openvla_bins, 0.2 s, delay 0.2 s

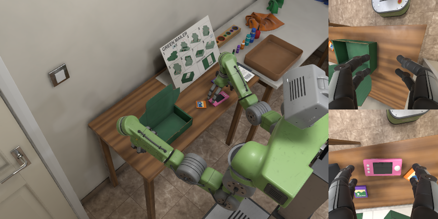R 318 -93 1772, 0 61 79, -78 50 -39, 126, tips 18 -74 147, 18 74 146, -18 74 146, -18 -74 146. L -82 157 1494, 25 36 90, -64 76 -12, 60, tips 18 38 147, 18 -38 147, -18 -38 147, -18 38 147. Base. Camera 2182, 0 -61 -79

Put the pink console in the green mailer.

128 138 142 128 128 128 255 128 128 128 128 128 128 128 128 128 128 128 128 128 128 128 128 128 128 120 128 128 128 128 128 128 128 128 128 128 128 128 128 128 128
